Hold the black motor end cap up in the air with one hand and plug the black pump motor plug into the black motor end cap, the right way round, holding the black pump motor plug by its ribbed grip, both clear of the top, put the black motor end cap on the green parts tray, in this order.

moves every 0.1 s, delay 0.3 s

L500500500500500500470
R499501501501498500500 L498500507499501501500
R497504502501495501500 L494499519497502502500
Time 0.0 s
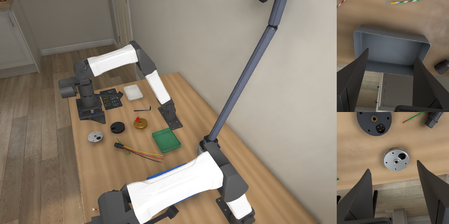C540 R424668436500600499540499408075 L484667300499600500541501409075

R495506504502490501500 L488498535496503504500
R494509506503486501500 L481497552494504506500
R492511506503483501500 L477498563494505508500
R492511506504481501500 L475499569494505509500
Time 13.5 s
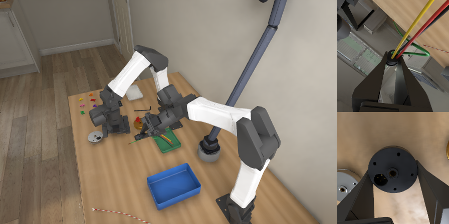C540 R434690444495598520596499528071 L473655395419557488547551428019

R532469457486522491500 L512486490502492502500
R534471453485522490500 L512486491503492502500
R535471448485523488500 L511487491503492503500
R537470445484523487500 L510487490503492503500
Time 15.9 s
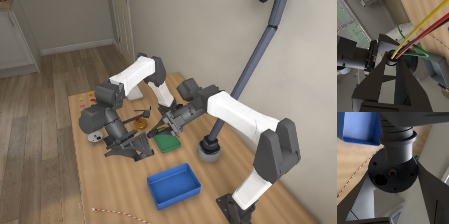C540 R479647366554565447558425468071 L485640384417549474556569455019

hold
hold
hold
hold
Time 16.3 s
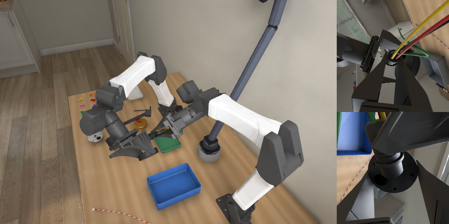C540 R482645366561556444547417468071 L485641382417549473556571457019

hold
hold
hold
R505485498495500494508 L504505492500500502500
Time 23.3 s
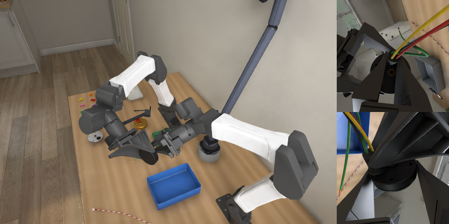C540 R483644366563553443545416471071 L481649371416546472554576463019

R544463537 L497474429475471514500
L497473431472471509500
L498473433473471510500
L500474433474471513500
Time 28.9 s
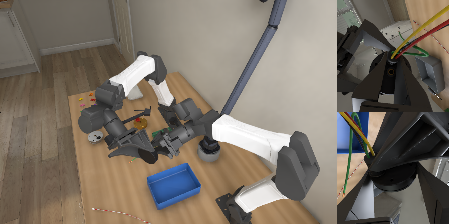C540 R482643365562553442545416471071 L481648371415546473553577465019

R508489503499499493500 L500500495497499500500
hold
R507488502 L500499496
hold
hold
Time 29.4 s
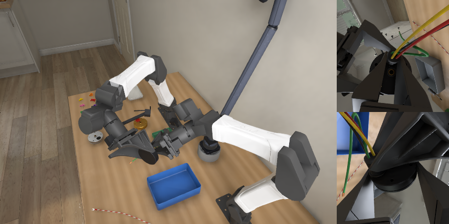C540 R482643365562553442545415471071 L481648371416546473554577465019

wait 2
R516485511505499488500 L499495485493494503500
R524482519510499483500 L498490474490489506500
R528479524514499479500 L497488467488486507500
R531477527517499476500 L496485460485483508500
R536473531520500472500 L495481447481478510500
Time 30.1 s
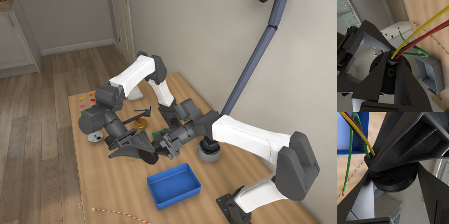C540 R482643365562553442545415471071 L481648371416546473553577465019

R541468535523500468500 L494476434477473513500
R543465535524500466500 L495474424476469517500
R545463536524500464500 L497471417474466520500
L498470420471466515500
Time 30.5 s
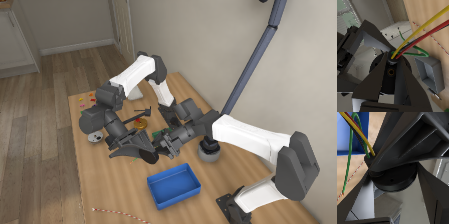C540 R483643366563553444544416470071 L480648370416545471553577465019

L498469424468467509500
L501470425471466512500
L504472425475466518500
R548463543527498462500 L503472427473468516500
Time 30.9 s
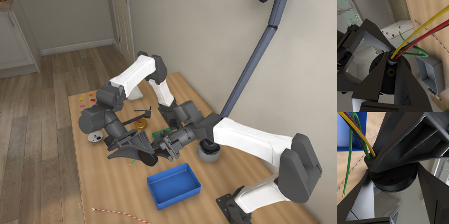C540 R483644364562553442546416472071 L479647367415543469552578466019

L501471429469469510500
L501470428469468510500
L502470427471468514500
L504471427
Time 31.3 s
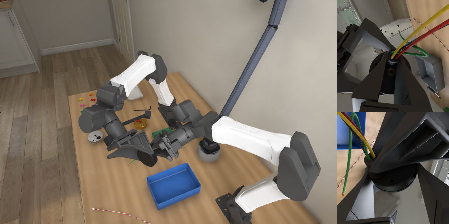C540 R483644364561553442546416472071 L479647367415543469552579466019

R548464544 L503472429474470516500
R545466544526498463500 L503477441477474513500
R540470542525499467500 L503483455482480509500
R533475535520498472500 L503489469486486506500
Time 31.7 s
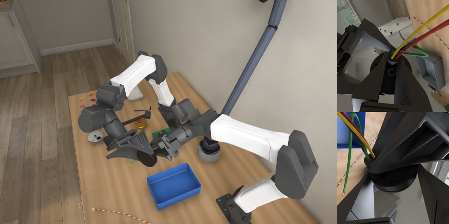C540 R483644364561553441547416472071 L478647366416544467554577465019

R525479527514498478500 L503494480490491504500
R520482520510498481500 L502497484492494503500
R516486514506499485500 L502500489493497501500
R509488506500499490500 L503502498496501499500
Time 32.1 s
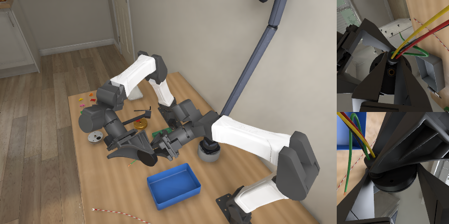C540 R483643364561554442546416471071 L479647368416544469553578466019

R501490498495499496500 L505504508499506497500
R497491494492499499500 L506505513501508496500
R496492491490499501500 L506505516503508496500
R499492493492498500500 L504504511502506497500
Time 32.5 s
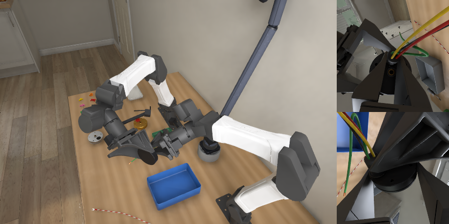C540 R482643365562554442545416470071 L480648370415545471553578467019

R502491496494498498500 L502503506500504498500
R506490499497498496500 L500501499498501499500
R509489503499498493500 L499500494497499500500
R509489503 L499500494497498500500
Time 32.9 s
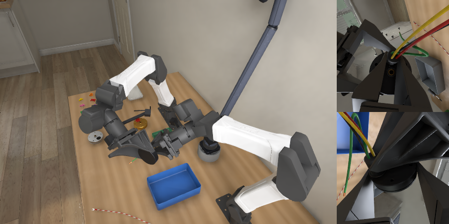C540 R482643365561553441545416471071 L481648371415546474553578465019

L500500495497499500500
hold
R508489503
L501500496497499500512
R506488501498499494500 L501501497497500500500
R505488499497499494500 L501501498498500499500
R504488497495499495500 L505498501499500500500
R504488497 L512493504500499501500
L527485507499500501500
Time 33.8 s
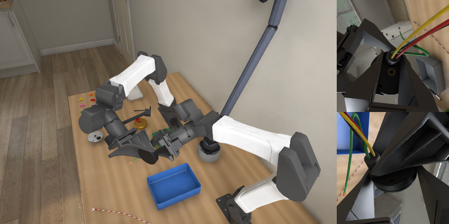C540 R482643365562553442545416470071 L480648371415545473553578465031

R505489499496499496500 L540480504498499500500
R507495508499501496500 L544484484497498498500
R511502521504502496500 L541493461495496494520
R517510537509504496500 L530500446490496490500
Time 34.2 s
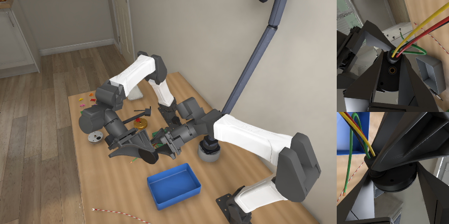C540 R482643365562553442545416470071 L483646373414545475551578464031

R521516549514505496500 L518504446485497485500
R524521558519506495500 L509506452481500481500
R525523561522507494500 L504507458480504478500
R525524562524508494500 L500508457480506477500
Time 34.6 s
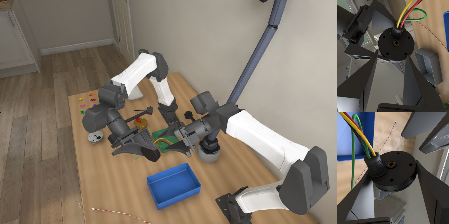C540 R485647373561556445543417464071 L494640366415546473553577465051

R525524561526508494500 L497509456481509477500
R523523558526508495500 L494510452482511476500
R522522554527508495500 L491509448483514476500
R521521551527508495500 L486508444485516477500
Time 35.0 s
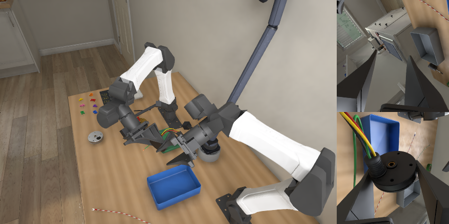C540 R490655389560565453540425448071 L494640354424553463565563458051

R520519549528508496500 L482507443487518479500
R519517546528507496500 L480507447490518482500
R518516542528507497500 L479506455492518485500
R516515539529507497500 L481504467494517489500
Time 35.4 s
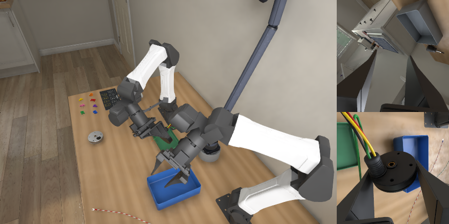C540 R496663405558574467536440429071 L492643335437563455576540449051

R515513535530506497500 L483502476496515493500
R514511531531506497500 L488500487497512496500
R513508528531505497500
R511505523529505498500
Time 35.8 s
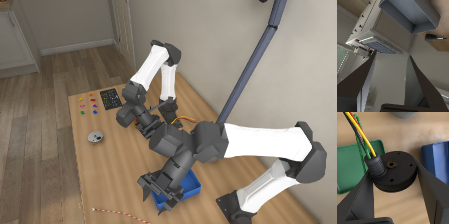C540 R500670418557581483533460415071 L487645318445570454577521440051

R509501519526505498500
R508499515522504498500
R507498512518504498500
hold
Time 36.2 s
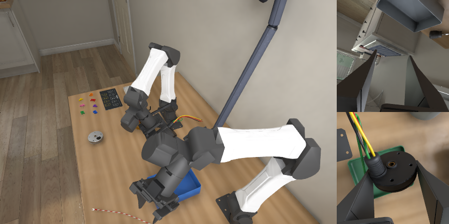C540 R502676426555583505531486406071 L485646314444571457572517433051

hold
R507492506
hold
hold
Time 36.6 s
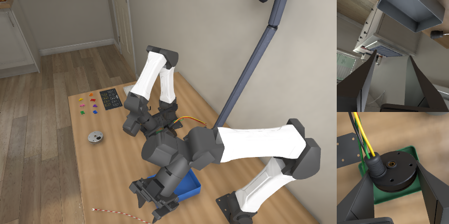C540 R502678428553583515529498404071 L485646315444571458572516432051

R507501508504502495500
R506511510503502495500
R506517510
R504519505500502496500
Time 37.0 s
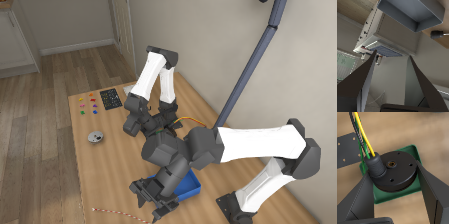C540 R502678428553583516529500404071 L485646315444571458572516432051

R498522499497500500500
R493525495495499504500
R491524494495498506500
R489520494495498507508
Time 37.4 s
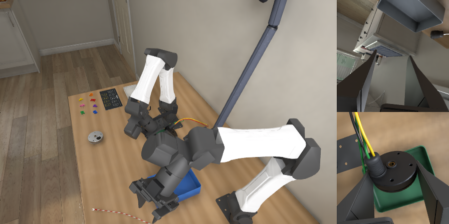C540 R503683431555582518527503404071 L485646315444571458572516432051

R485520493495498511500
R484519492494498514500
R486513494496499513500
R492507497498501511500
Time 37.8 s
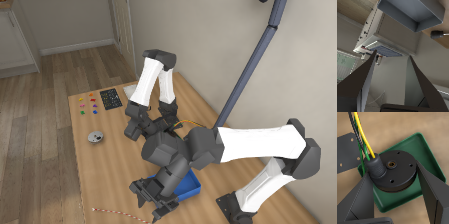C540 R502687430555582516526501404072 L485646315444571458572516432051

R496503499499502508500
R497503500499502508500
R496504500499502508500
R496506499498502509500
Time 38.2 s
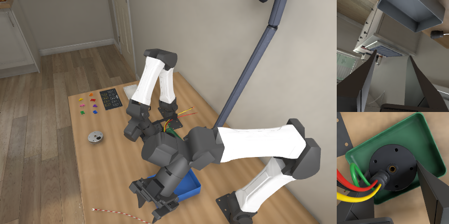C540 R498692429543590512528500404071 L485646315444571458572516432051

R495507499498501510500
R494509499498501511500
R493510499498500512500
R493511499498500512500
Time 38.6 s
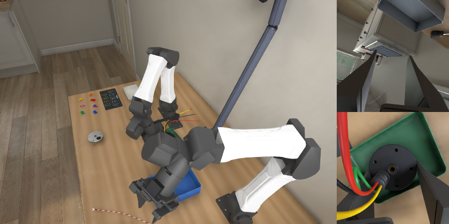C540 R498692429538592510527500404071 L485646315444571458572516432051

R492510498498500511500
R492509498
hold
hold
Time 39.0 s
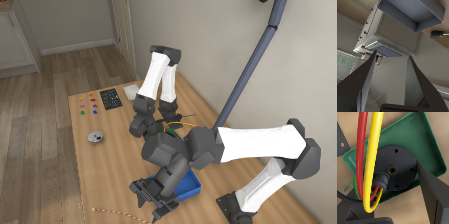C540 R498693429531595508527499404072 L485646315444571458572516432051

hold
hold
hold
hold
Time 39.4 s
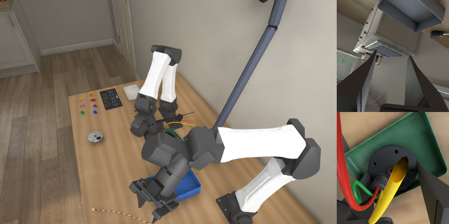C540 R498694429529595507527499404072 L485646315444571458572516432051

hold
hold
hold
hold
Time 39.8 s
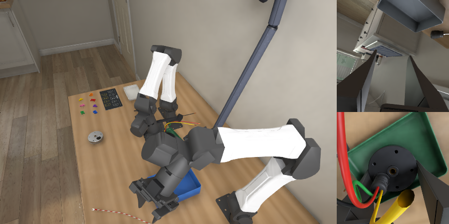C540 R498694429529595507527499404072 L485646315444571458572516432051

hold
hold
hold
hold
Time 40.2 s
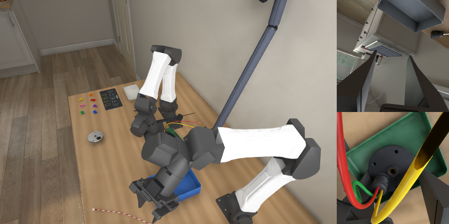C540 R498694429529595507527499404072 L485646315444571458572516432051

hold
hold
hold
R496504500500500503500
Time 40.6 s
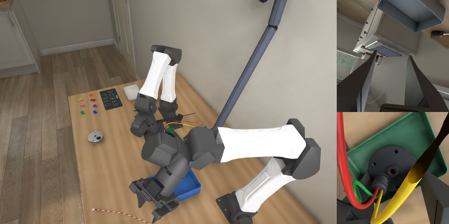C540 R498694429529595507526499404072 L485646315444571458572516432051

R499502501501501501510
R499501501
R500500500500501500500
R499497500
R498493500501500500500
R494484499
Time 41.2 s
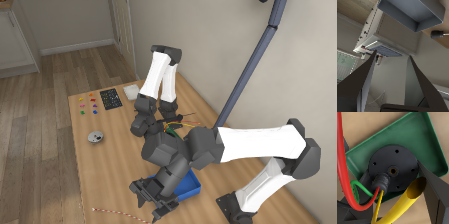C540 R498694429529595508526500404075 L485646315444571458572516432051

R487474498501499500500
R477466497
R466461497500498500500
R457461497497497502500
R451462497494496505500
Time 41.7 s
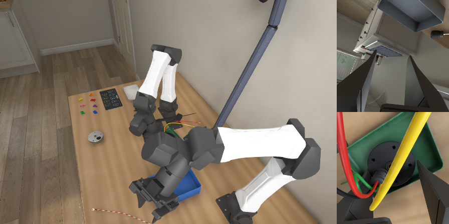C540 R496691428528596507525499403075 L485646315444571458572516432051

R448465496492496507500
R445468494491495509500
R444471492492495511500
R443474491492496512500
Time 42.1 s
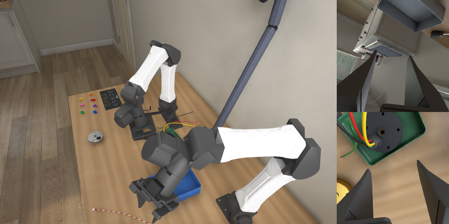C540 R481678422524597499523493403075 L485646315444571458572516432051

R442476488492496513500
R441479487493497514500
R444482487494497514500
R449484489495497514500
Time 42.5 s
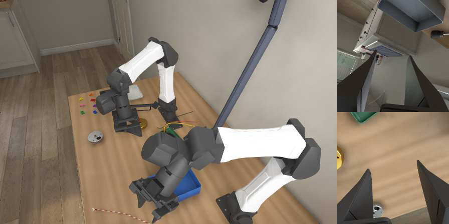C540 R466670419514598490525486404075 L485646315444571458572516432051

R458488491497498512500
R468492494498498509500
R479496496
R488499498500498504500
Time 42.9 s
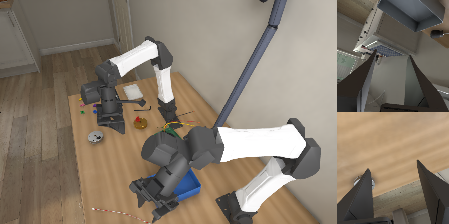C540 R449663414501598482527482405075 L485646315444571458572516432051

hold
hold
hold
hold
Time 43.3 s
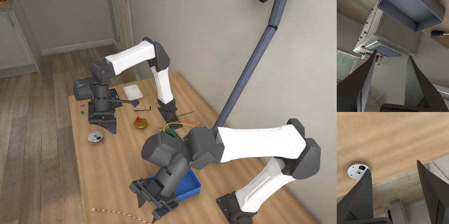C540 R442661412494598480529482406075 L485646315444571458572516432051

hold
hold
hold
hold
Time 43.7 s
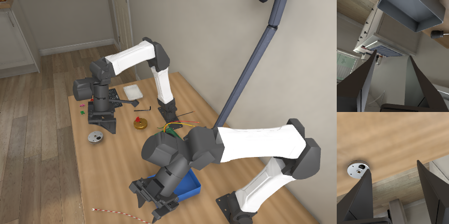C540 R441661412494598480529483406075 L485646315444571458572516432051

hold
hold
hold
hold
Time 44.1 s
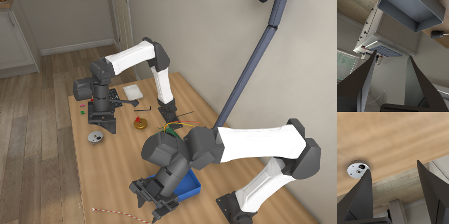C540 R441661412494598480529483406075 L485646315444571458572516432051

done
